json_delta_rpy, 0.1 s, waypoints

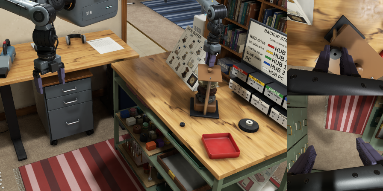R 299 -463 394, 0 0 -100, 0 100 0, 94. L 522 404 259, 0 0 -100, 90 -43 0, 26. Base. Camera 1325 -1101 1099, -54 64 -54, 75 66 3

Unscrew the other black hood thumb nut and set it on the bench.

{"right": {"position": {"x": 0.3, "y": 0.4, "z": -0.2}}, "left": {"position": {"x": 0.8, "y": 0.5, "z": 0.7}, "rotation": {"roll": 0.2, "pitch": 0.0, "yaw": 54.6}, "grip": 0.00}, "base": {"forward": 0.1, "left": 0.2, "turn_left": 0.0}}
